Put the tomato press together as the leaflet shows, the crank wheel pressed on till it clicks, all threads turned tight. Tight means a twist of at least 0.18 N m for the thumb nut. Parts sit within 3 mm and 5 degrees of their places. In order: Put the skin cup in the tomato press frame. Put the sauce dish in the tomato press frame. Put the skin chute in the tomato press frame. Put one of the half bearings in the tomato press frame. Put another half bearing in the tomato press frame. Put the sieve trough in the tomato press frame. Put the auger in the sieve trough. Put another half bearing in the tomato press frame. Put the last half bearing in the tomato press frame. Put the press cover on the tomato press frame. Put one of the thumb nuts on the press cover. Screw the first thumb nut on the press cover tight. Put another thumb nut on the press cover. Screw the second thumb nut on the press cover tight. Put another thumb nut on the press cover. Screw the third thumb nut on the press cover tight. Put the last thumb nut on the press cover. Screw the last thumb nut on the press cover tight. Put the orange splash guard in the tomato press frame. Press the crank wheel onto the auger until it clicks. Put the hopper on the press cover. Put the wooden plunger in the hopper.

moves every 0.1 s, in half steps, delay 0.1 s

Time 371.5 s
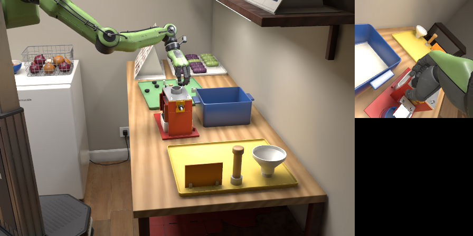C525 R503648669499600499545499411037t515522624i524572625m507576626r490541566e425601659

R480500494496502506500
R481500492496502506500m499494499
R479500492494502506500m499494499
R481500492
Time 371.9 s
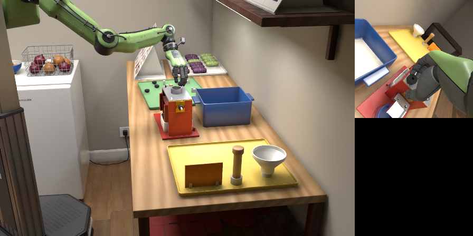C525 R499648668495600495544498410036t515522624i524576626m506570625r490541566e424601657

R502500478496500504500i499495500m500501500
R523498468498500504500i499494500
R530498480502500500500i500497500
R524500504504500496500i500500499
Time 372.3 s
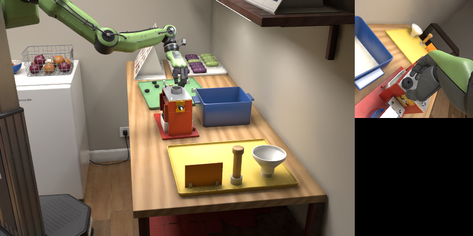C525 R502648663493600494544498410035t513521624i523570626m506571625r490541566e426599658

R523500510507498492500t502501500i500501500
R523498510507498492500t504502500
R510498525507498492500t504503500i500501500m500501500
R495500540507500492500t503504500
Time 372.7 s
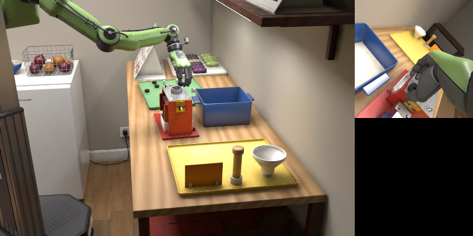C525 R506648668499600500545500411035t515521624i524571625m506572625r490541566e427598659

R484502529502500496500t500501500
R481500507498500502500
R480500494496502506500m500497500
R480500494496502506500m500495500
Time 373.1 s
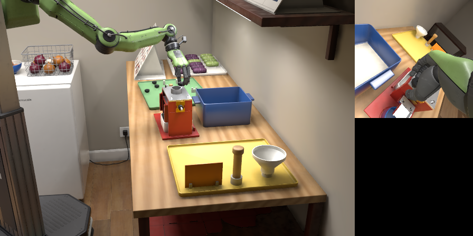C525 R503648669498600498544500410037t515522624i524572625m506576626r490541566e425600659

R480500494496502506500m500494499
R481500490494502506500
R479500492m500494499
R481500492496500504500m500496499
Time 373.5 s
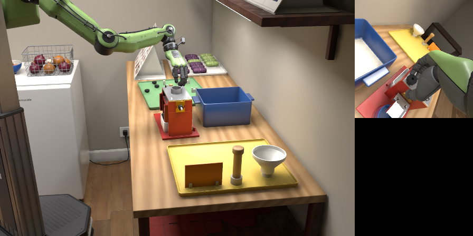C525 R500648668496600495544498410036t515522624i524575625m506570625r490541566e424601657

R500500480496500506500i499496500m500501500
R521498466498502506500i499495500
R522498472
Ri500499500
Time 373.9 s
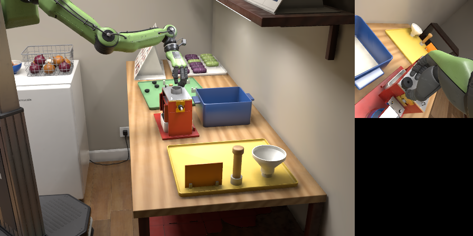C525 R502648662492599494543498410036t514520625i523571625m506571625r490541566e426599657

Ri500501500m500501500
R500500498
R502500500t502503500
R508500507502498496500
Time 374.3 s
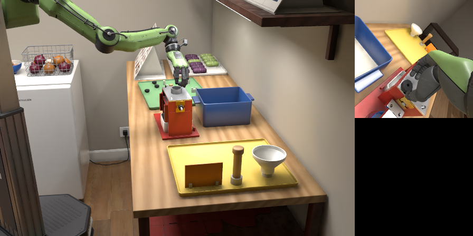C525 R502648663493600494544498410037t514520625i523572625m506572625r490541566e426599657

R515500513504498494500t502504499
R521500512507498492500
R523500512507500492500t504505499
R512500527509500493500t505506499
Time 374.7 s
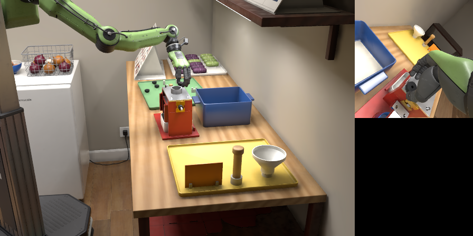C525 R506648666498600498544499410036t515521624i523572625m506572625r490541566e427598659

R497500542507498492500
R486500529502498496500t500501500
R482500505498500502500t498498501
R480500494496502506500
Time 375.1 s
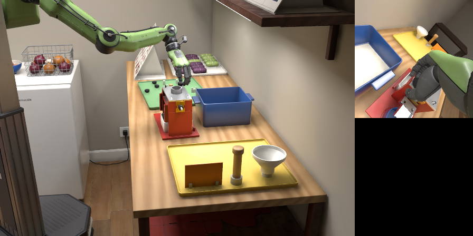C525 R504648670500600500545500411035t516524624i523572625m507576626r490541566e425600659

R478500494496502506500m499495500
R480500494496502504500m499495499
R481500490496502506500m499494499
R479498492496502506500m500495499
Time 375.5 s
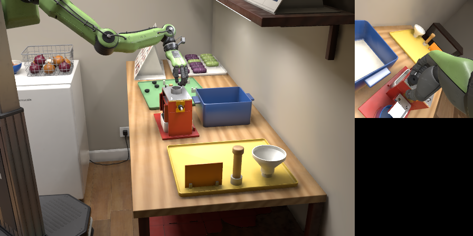C525 R500649668496600496544498410036t515522625i524575626m506572625r490541566e424601658

R481498492496502506500i500497500
R502500480i499495499m500501500
R523500468498500504500i499494499m500502500
R530498480502500500500i499497499
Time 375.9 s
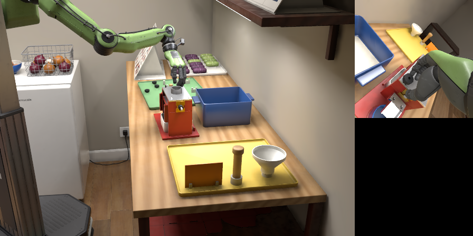C525 R500649664493600494544497410034t515522625i524571625m506571625r490541566e425600657

R526498502504500494500i500501500
R523498510507498492500
R523498510507498492500t504502499
R512500527507498492500t504503499
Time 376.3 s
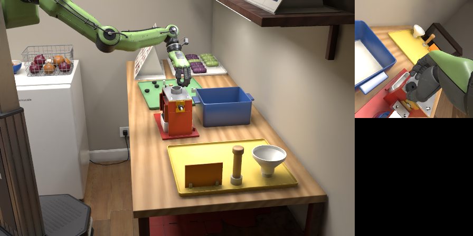C525 R505648665497600498545499410038t513519625i523572625m506571625r490541566e427598659

R495502542507498492500t503504499
R484500529502500496500t500501500
R482498505498502502500
R480500494496502504500
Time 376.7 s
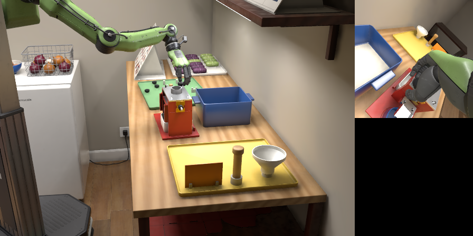C525 R504648670499600500545500411036t516522624i523572625m507575626r490541566e426600659

R478500494496500506500
R479500492496500506500m500495499
R481500492496502506500m500494499
R478500494496502506500m500494499
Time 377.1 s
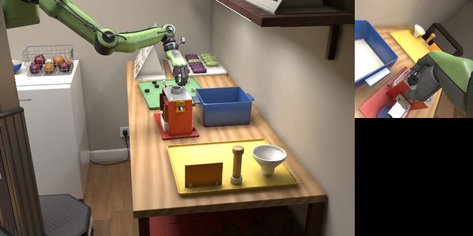C525 R500649668496600496544498410036t515522624i524575625m507573625r490541566e424601658

R481500492496502506500i499497500
R500500478496502504500i499494500m499500500
R523498466m500502500
R530498480502500500500m500503500
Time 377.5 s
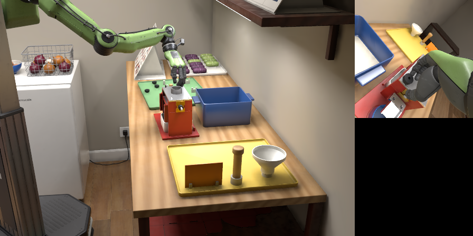C525 R500648664494600494544497410033t515522624i523571626m506570625r490541566e425600657

R524500502504498496500i500501499
R523500510507498492500i500501499
R523498510507498492500i500502500
R512498527507498492500t504503500
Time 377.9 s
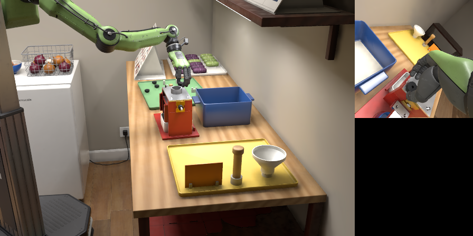C525 R506648666497600498545500411037t514520624i523572625m506572625r490541566e427598659

R495500542507500492500t503504500
R484502529502500496500t501501500
R482500505498500502500t499500500
R480500494496502506500
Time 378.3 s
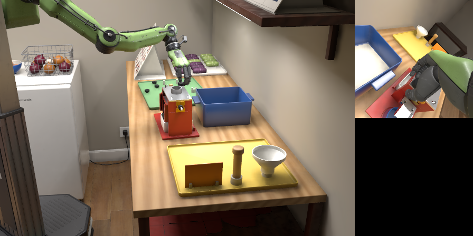C525 R503648670499600499545500411037t516522624i523572625m507576626r490541566e425600659

R480500494496502506500m499495500
R480500494496502504500
R481500492494502506500m499494499
R479500492i500498500m500494499
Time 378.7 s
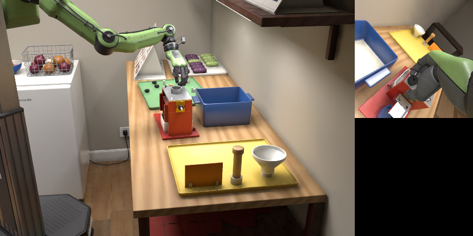C525 R500648668496600496544498410036t515522624i524575626m506571625r490541566e425601658

R481500492496500506500m500496499
R502500478496500506500i499495499m500501500
R523498468i499494499
R530498480502500498500
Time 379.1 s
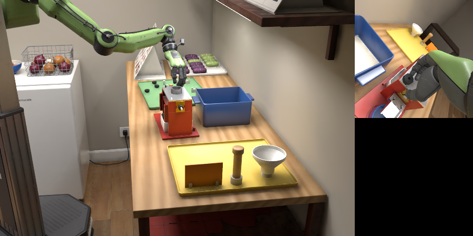C525 R500648664493600494544497410034t515522624i524571625m506571625r490541566e425600657

R524500502504500494500i500501500
R523498510507500492500
R523498510507498492500t504503500
R512500527507498492500
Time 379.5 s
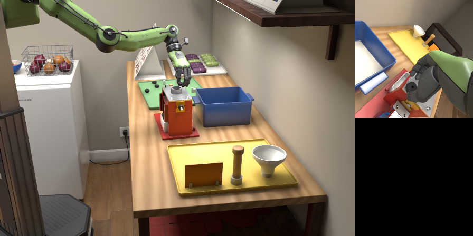C525 R506648666498600498545499411036t514520624i524572625m506571625r490541566e427598659

R495502542506498494500t504504500
R484500529502500498500t501501500
R482498505498502502500t499500500
R480500494496502504500
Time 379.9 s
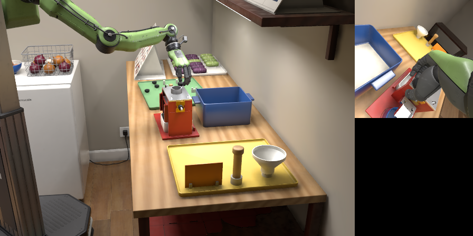C525 R504648670499600499545500411036t516522624i524572625m506575626r490541566e426600659

R478500494496502504500m500496499
R478500494496502506500m500495499
R481500492494502506500m500494499
R486500495496500504500i500498500
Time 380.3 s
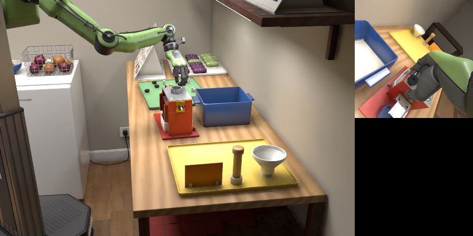C525 R500648668496600496544498410037t515522624i524575625m506573626r490541566e425601658

R492500497m500496499
Ri499495500
hold
Ri498494499m500499499
